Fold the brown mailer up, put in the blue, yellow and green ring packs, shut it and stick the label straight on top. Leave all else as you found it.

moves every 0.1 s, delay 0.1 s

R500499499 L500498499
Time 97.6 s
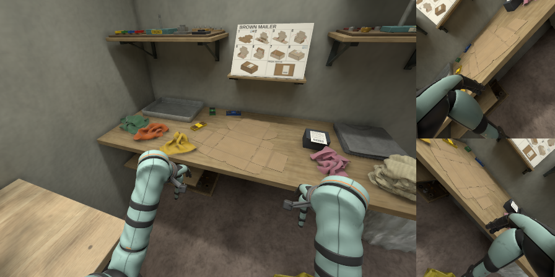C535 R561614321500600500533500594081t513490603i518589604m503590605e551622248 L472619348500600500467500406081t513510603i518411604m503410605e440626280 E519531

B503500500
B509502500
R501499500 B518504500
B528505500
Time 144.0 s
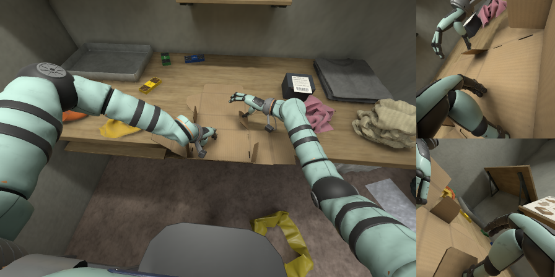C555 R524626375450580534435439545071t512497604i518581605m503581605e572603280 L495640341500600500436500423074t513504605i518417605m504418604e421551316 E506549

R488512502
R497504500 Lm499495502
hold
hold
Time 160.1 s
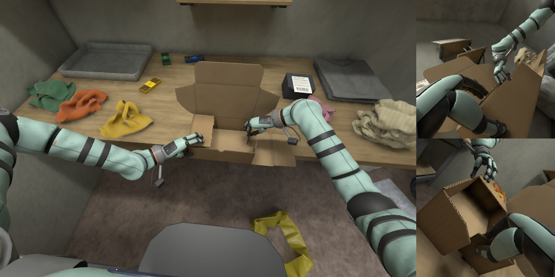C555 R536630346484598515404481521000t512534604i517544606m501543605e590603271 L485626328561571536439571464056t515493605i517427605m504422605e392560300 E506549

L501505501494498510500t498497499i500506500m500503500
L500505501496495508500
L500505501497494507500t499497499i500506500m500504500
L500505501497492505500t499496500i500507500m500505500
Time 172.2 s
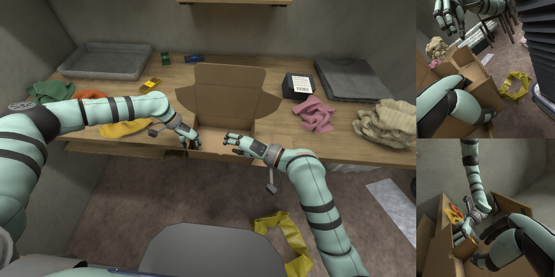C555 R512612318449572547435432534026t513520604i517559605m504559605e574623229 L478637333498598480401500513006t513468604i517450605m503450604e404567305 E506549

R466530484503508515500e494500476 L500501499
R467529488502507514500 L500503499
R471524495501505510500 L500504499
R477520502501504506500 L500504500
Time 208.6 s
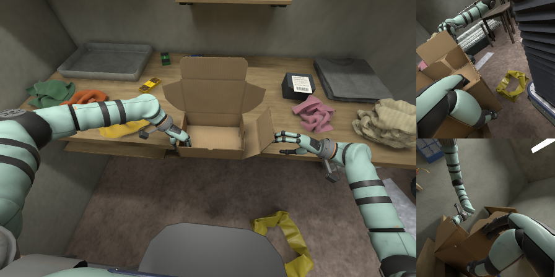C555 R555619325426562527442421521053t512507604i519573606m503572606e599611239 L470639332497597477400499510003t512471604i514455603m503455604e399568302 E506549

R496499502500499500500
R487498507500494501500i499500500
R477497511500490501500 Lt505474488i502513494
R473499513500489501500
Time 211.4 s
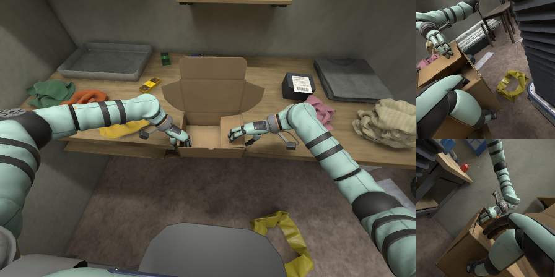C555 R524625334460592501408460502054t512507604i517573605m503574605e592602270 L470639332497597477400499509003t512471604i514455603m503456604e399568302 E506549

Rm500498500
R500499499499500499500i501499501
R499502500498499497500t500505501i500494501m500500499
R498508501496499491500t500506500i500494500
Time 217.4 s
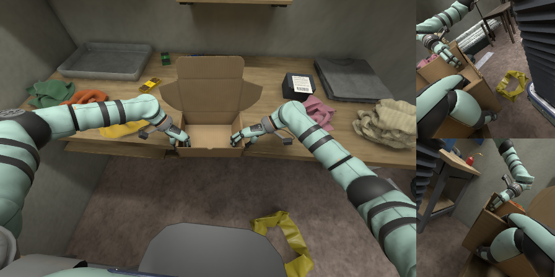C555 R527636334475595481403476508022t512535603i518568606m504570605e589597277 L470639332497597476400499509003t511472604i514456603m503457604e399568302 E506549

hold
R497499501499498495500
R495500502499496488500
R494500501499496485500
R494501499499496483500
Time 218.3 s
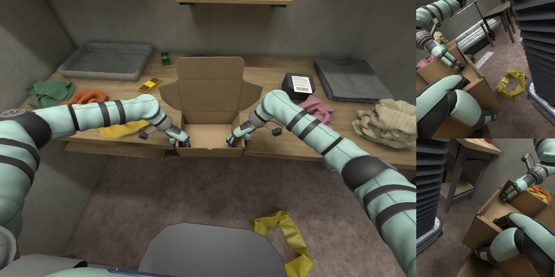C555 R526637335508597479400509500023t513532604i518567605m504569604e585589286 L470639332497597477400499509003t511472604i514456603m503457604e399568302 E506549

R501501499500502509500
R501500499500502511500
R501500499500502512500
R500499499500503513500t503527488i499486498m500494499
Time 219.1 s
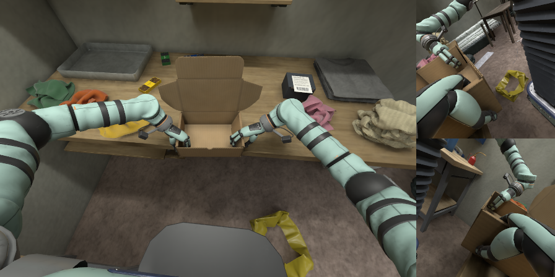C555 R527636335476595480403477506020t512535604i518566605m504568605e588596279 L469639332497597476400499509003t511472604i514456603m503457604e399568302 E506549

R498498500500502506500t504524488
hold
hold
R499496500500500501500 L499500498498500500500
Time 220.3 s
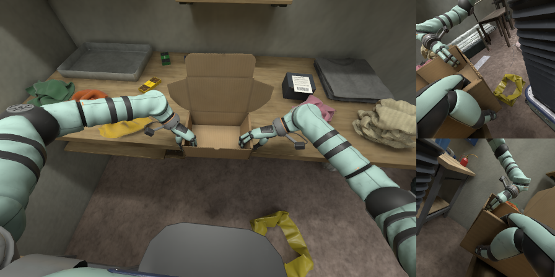C555 R534632329471594482405474515020t513534604i518566605m504567604e597597270 L476636330495596474401499516003t510471604i514455603m502455604e403567304 E506549

L502500498
hold
hold
R500498499501500503500 B502502498
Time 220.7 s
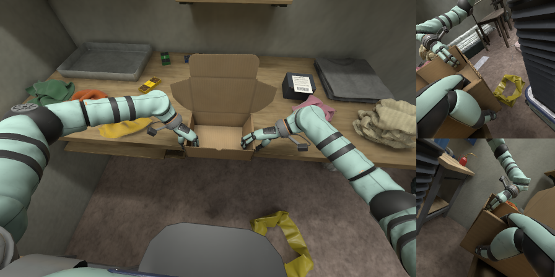C555 R535632329471594482405474516020t513534604i518566605m504568604e598597268 L477636330495597475401499517003t510471604i514455603m502455604e404568305 E506549

B510506492
B520513484
R498499503 B530520476
L496502503499500499500 B539525469
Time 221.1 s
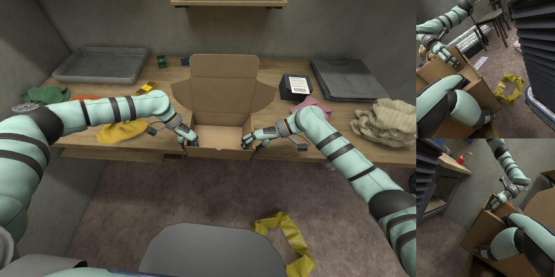C555 R535632330470594482405473516020t513534604i518566605m504568604e597597271 L477636331494597475401499517003t510471604i514455603m502455604e404568307 E506549

L497501502 B546529463
R499498500501501503500 B550532459
B553533458
B553533458
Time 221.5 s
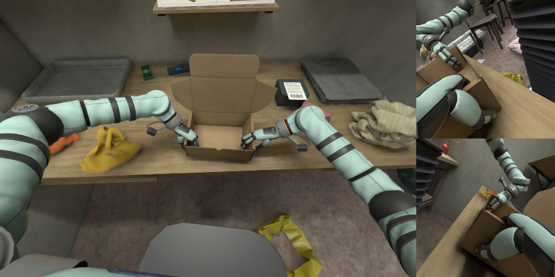C555 R535632329470594483405472516020t513534604i518565605m504567604e599597268 L477636330495597474401500517003t510471604i514455603m502455604e405568305 E506549

B551532459
B546529463
R501497498 B539526468
B531521475
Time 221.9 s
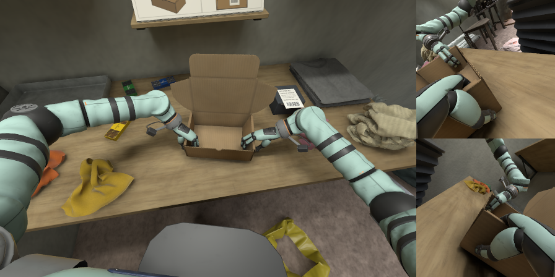C555 R535633328470594483405473516020t513534604i518565605m504567604e600597266 L477636329495596474401500517003t510471604i514455603m502455604e405568300 E506549

B522514482
B511507491
Rt503525487
hold
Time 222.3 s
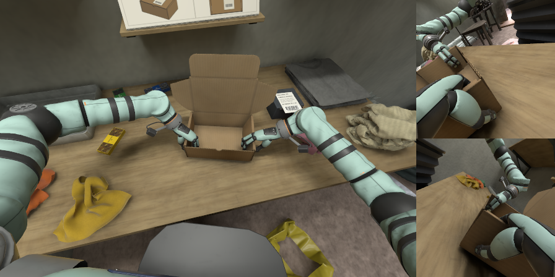C555 R535633327470594482405472516020t513534604i518565605m504567604e599597266 L478636329495596474401500517003t510471604i514455603m502455604e405567303 E506549

hold
hold
R499499502500500503500
hold
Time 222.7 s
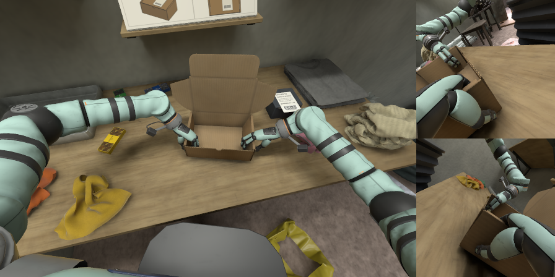C555 R535632329469594483405472516020t513534604i518565605m504567604e598597268 L477636330495597475401500517003t510471604i514455603m502455604e404568305 E506549

hold
hold
R500502498 L500502498
R500506499 L500506499
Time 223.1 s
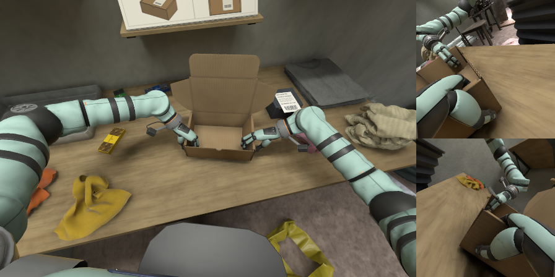C555 R535633329469593482405472516020t513534604i518565605m504567604e598598268 L477636330495597475401500517003t510471604i514455603m502455604e404568305 E506549

R500506500 L500506499
R500505500 L500504499t502479491i503509496
L500502499t502480492i503508497
hold
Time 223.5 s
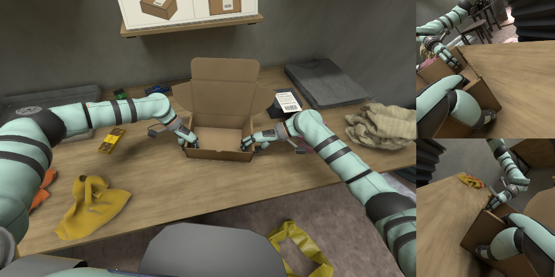C555 R535636329469593482406471516020t513534604i518565605m504567604e597599268 L477639330495597474401499517004t511471604i516455603m503456604e405569304 E506549

Lt502478490
Lt503475488i500509496m501504499
R499499499500500498500t502519491i500490498m500498499 Lt503473486i499511495m501505498
R495499499500498493500t500507498i500497500m500499500
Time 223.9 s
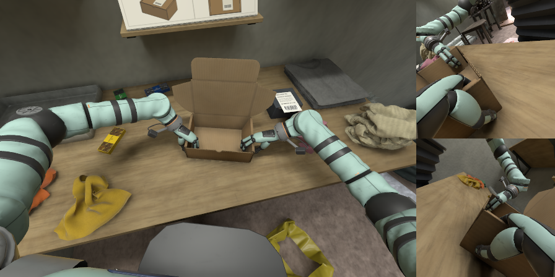C555 R535636329469593482405472516019t513534604i518565605m504567604e597599268 L477639330495597474401499517004t511471604i518454604m503456604e405570305 E506549

R492498499500497490500t500499500i500501500m500501500 Lt503473487i499511495m501506498
R491499499500496487500t500499500
R491502499499496485500t501500499i500503500m500503500
R492503499499497485500m500502500
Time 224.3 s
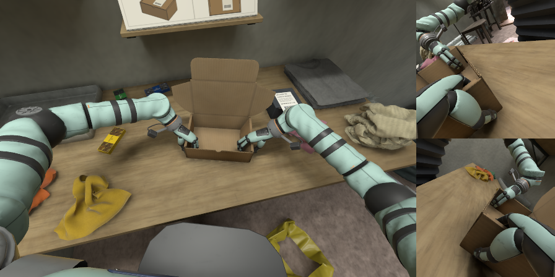C555 R533636329487597481401489511027t512528605i518567605m504568604e596595272 L477639330495597475401499517004t512472604i517455604m504456604e405570305 E506549

R494503499499497486500
R496502499499498491500t501507498
Rt501510498
Rt500511497
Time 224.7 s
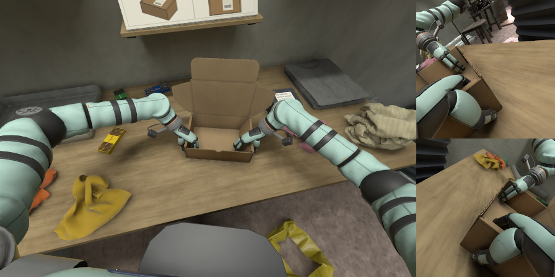C555 R532637329504598479400505508032t513524605i518569605m504570604e594591278 L477639330495597475401499517004t512472604i517455604m504456604e405570305 E506549

Rt500505498m500499501
Rt500503499m500496501
R499500498t500502499
Rt500502499m499500500
R501500498t501511497i499494500m500499500
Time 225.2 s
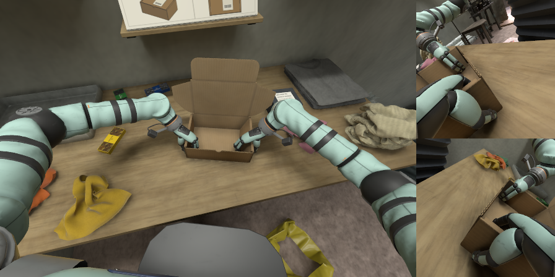C555 R532637329503598479400505508032t513524605i518568605m504568605e594591278 L477639330495597475401499517004t512472604i517455604m504456604e405570305 E506549

R502500498500500501500t502521493i499487499m500496499
R503499499500501503500t503528488i499482497m500491498 Lt504472486
R502498499501501505500t503526488
R502498499501501507500t503526489i500483496m500492499
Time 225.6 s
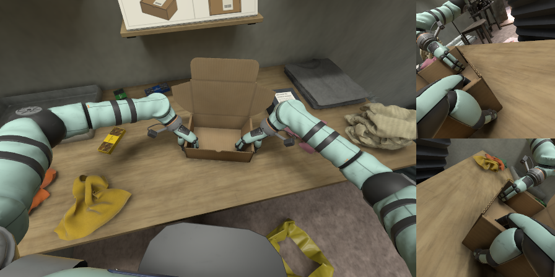C555 R533638329500598479400502509022t513529604i518563605m504565604e595592277 L477639330495597475401499517004t512472604i517455604m504456604e405570305 E506549

R502497499501502508500m500494499
R502497499501502508500t503523490
R502496499501502508500
R502496499500502508500i499488496
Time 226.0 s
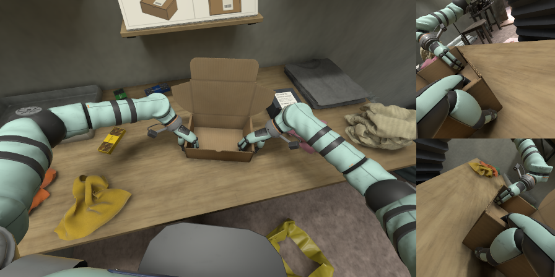C555 R534637328489598481401491511017t513531603i518560605m503561604e596594274 L477639330495597475401500517003t512471604i517455604m504456604e405570305 E506549

R502496499500502508500
Rt504524489i499489497
Rt504527488i499486496m500495499
hold
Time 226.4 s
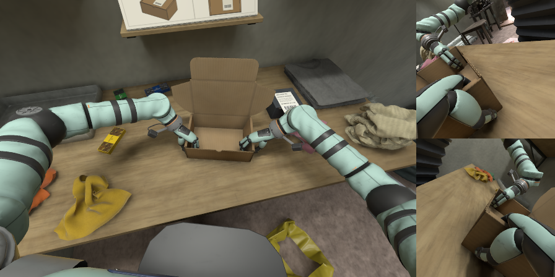C555 R534636329482597482402484512016t512531604i518559605m503561604e597596271 L477639330495597475401500517003t512471604i517455604m504456604e405570305 E506549

hold
hold
hold
R498499499499499495500
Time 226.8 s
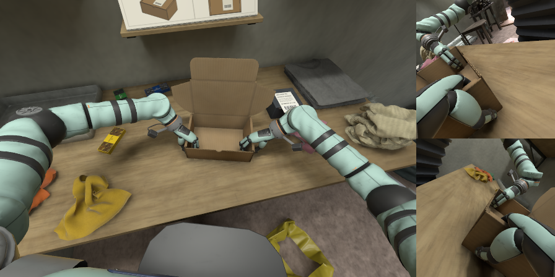C555 R534636329482597481402484512015t512532604i517559605m503561604e597596271 L477639330495597475401500517003t512471604i517455604m504456604e405570305 E506549

R497500499499497488500
R497501499498497487500
R497501499498498490500
R499499499500500498500 Li500512494m500505498
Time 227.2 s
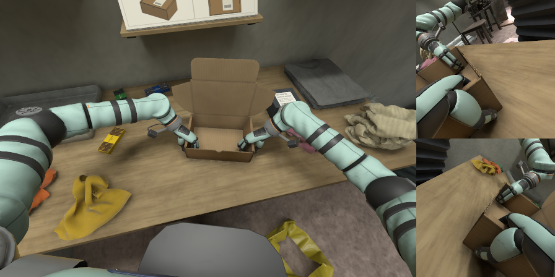C555 R534637328497598479400499509015t512532604i517559604m503560604e596593275 L477639330495597475401500517003t512471604i517455604m504456604e405570305 E506549

R501499499501501506500
R501498499501502510500
R501498499501502510500 Li498510495
R501497499501502510500
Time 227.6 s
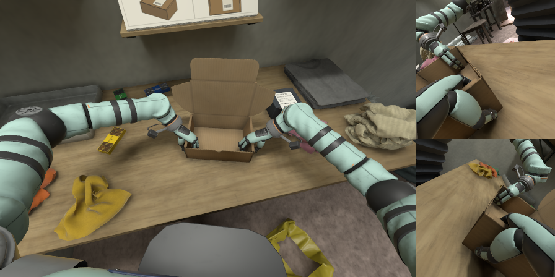C555 R534637328488597481401490511014t512532604i517558604m503560604e596594274 L477639330495597475401500517003t513471604i520455604m504456604e405570305 E506549

R501496499500502510500
R501496499500502509500
R501496500501502507500
R500497500500502505500
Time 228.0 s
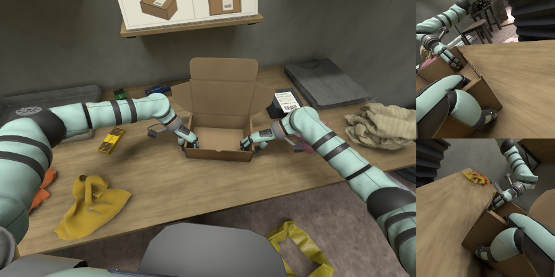C555 R534636328476595482403478513014t512532604i517558605m503559604e597597270 L477639330495597475401500517004t513471604i519455604m504456604e405570305 E506549

hold
hold
R499498499499498494500
R498499499499497487500 Lt504472486i498511495m500505499
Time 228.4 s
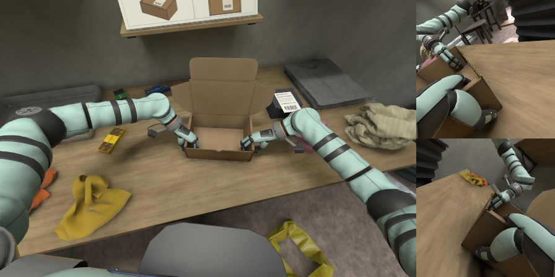C555 R534636329475595482404477514013t512532604i517558605m503559604e597597269 L477639330495597475401500517004t513471604i519455603m504456604e405570305 E506549

R498499500499497487500
R498499500498498489500t505525487i500483495m500493498
R498499499498498490500
R498500499499497489500
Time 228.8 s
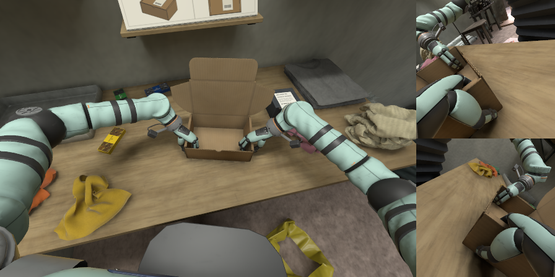C555 R534636329493598480401495510012t512534604i517557605m503559604e597593274 L477639330495597475401500517004t513471604i519455604m504456604e405570305 E506549

R498499499499498489500
R498498499499498490500
R498499499499498490500t505526487i500487496m500497500
R498499500499498491500
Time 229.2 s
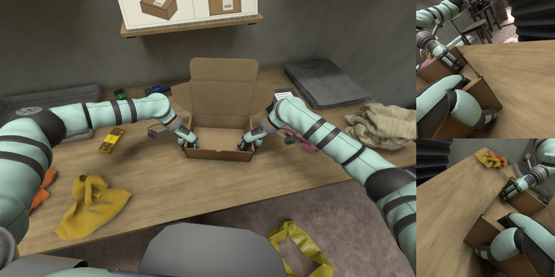C555 R534636329508597479401509507010t512533604i517555604m503557603e595590279 L477639330495597475401500517004t513471604i519455604m504456604e405570305 E506549

R499498500500499497500
R501499499500501505500
R502499498501502508500
R501499498501502509500
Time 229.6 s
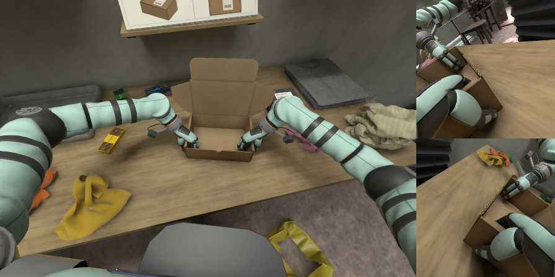C555 R534637329507597478401509507009t513534604i518555604m503557604e595589280 L477639330495597475401500517004t513471604i519455604m504456604e405570305 E506549

R501499499501502510500 Lt505472486i498512494m500504499
R501499499501502510500
R500499499501502510500
R500498499501502510500
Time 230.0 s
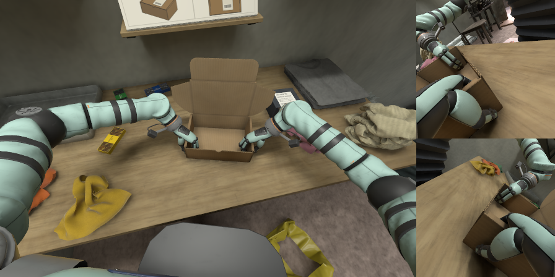C555 R534637329493598480401495510008t513535604i518555604m503557604e597592275 L477639330495597475401500517003t513471604i519455603m504456604e405570305 E506549

Rt503525486
R500498499500501503500
hold
Rt504524487
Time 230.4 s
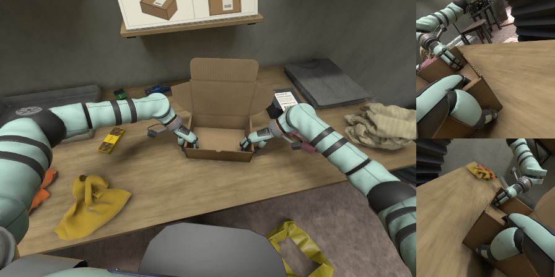C555 R535637329486597481401488511008t513535604i518555604m503557604e597594273 L477639330495597475401500517003t513472604i519455603m504456604e405570305 E506549

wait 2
R498498500499500497500
R497498500499499493500
R497498499499498491500
R497499499499498490500 Lt505472486m500503500
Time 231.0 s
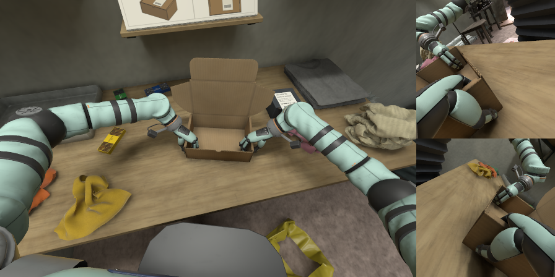C555 R534637329491598480401493511008t513535604i518555604m503557604e597593274 L477639330495597475401499517003t513472604i519455603m504456604e405570305 E506549

R497498499499498491500t504526487i500489496m501495498
R497497500499498491500
R496498500498498491500t503524487m500497499
R497498499499498492500t503525487
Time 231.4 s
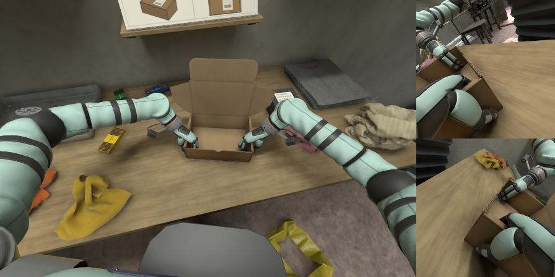C555 R534637329506598479401508508004t513536604i518553604m504554603e596589278 L477639330495597475401500517003t513472604i519455603m504456604e405570305 E506549

R498498499500499498500i499490497
R499498499501501506500
R500498499501502510500
R500499499501502511500
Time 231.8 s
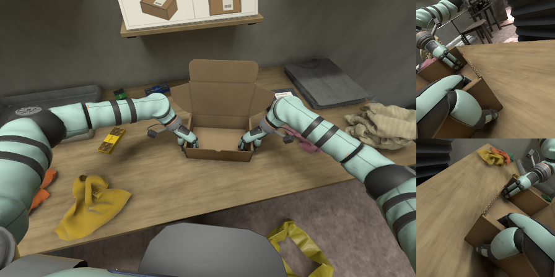C555 R534637329508597479401510507004t513536604i518552604m503554603e595589279 L477639330495597475401500517003t514472604i519455603m504456604e405570305 E506549

R500499499501502511500
R500498499501502511500
R500498498501502511500
R500498498501502510500
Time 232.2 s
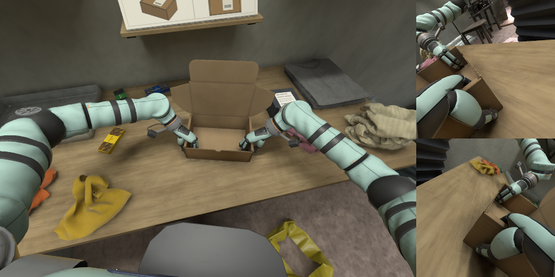C555 R534637329492598480401494510004t513536604i518552604m503554603e597592275 L477639330495597475401500517003t514472604i519455603m504456604e405570305 E506549

R499498499500502507500i499489496
R499499499500501503500
hold
hold
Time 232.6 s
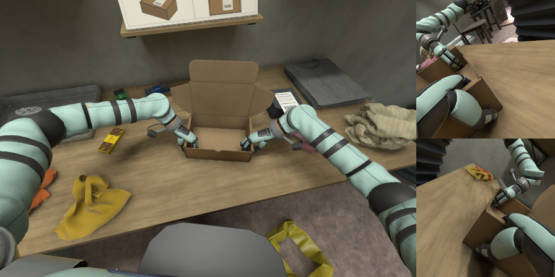C555 R535637329483597481402486512004t513536604i518553604m503554603e597595272 L477639330495597475401499517003t514472604i519455603m504456604e405570305 E506549

Rt503519491i500492497 Lt504477491i498509496m500501500
R499497499t501507498i500497499m500499500 L501499498t501492498i499503499
Rt500499500i500501500m500501500 L501498499t500501500i500499500m500499500
R499497499500500500500t500499500i500501500m500502500 Lt500501500i501499500m500499500
R500497498t500499499i500502500m500502500 L500498499t500501499i501498500m500498500
R501496498t500499499i500503500m500503500 Lt500501499i501497500m500497500
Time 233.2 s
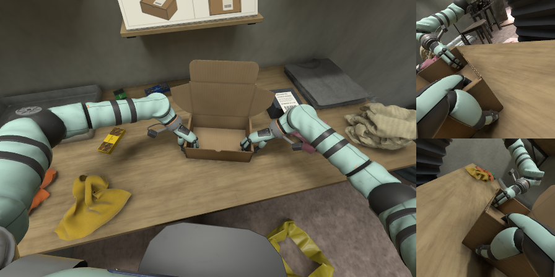C555 R534636328484597481402486512008t512533605i518554604m503555603e598594272 L477639330495597474401500517007t513475604i519454604m504456604e405570305 E506549

R501489498t500493499i500506500m500506500 L500497499t500504499i500493500m500491500
R501479499t500486500i500508500m500506501 L500495499t500510500i500486501m500482500
R500467499t500488501i500506501 L499483499t500515501i499481502m500481501
R500458498i500502501m500501502e508485507 L499470500t500517501i499479502m500481501
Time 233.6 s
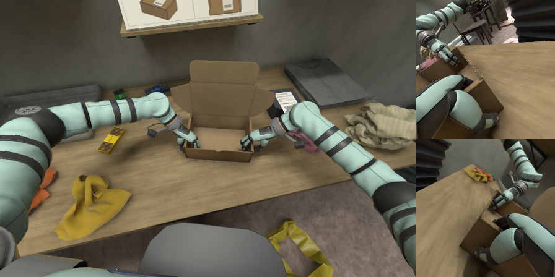C555 R535630328484597481402486512023t512525604i518561605m503561604e601591273 L477637330495596474401500517024t513480604i520444604m504444604e404568305 E506549

R503456497500500501500i500498501m500498501 L500461501t500518501i498479501m500483501
R508460495500500503500i500496500m500497500 L499457502501500500500t500516500i499483500m500482500
R516468492500501507500m500497500 L491462504502500499500
R522477489500502510500 L480471508503499498500
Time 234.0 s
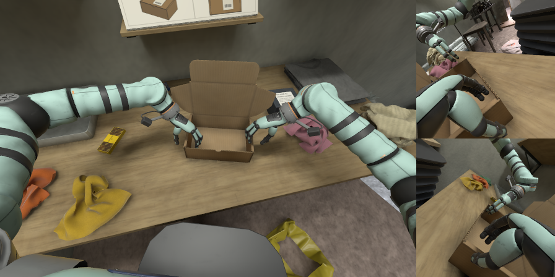C555 R536614327482597482402484512027t512520605i518561606m503560605e605585273 L477622331495597475401499517063t513499605i518422606m504425606e401560305 E506549

R516487491500501507500 L467482512505498497500e478488487
L456492516508498495500e474493482
L450497518509498495500
L449499517509498495500
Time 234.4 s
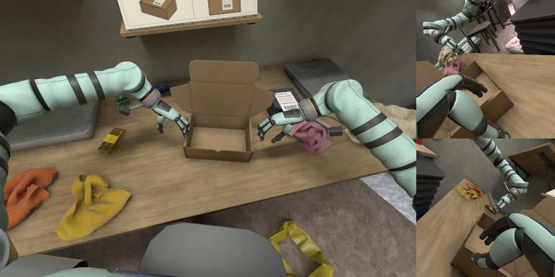C555 R542608324473595483404475513026t512520605i518559605m503559605e610584268 L463614337501599484401503515074t513504604i518418606m504417605e391554299 E506549

L450503512508500496500
L453508506508502496500
L456514497508505497500
L457520490507508498500
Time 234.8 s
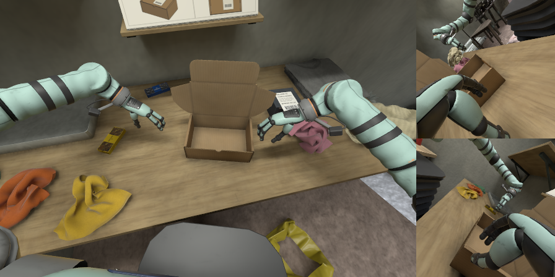C555 R542608324473595482404475513026t512520605i518559605m503559605e610584268 L442616343508600497402509515074t513504604i518418606m504417605e381556289 E506549

L456520489507508499500e488504482
L455516492508506500500e489501483
L454509498509504501500e491498486
L452502503510501502500e491497485
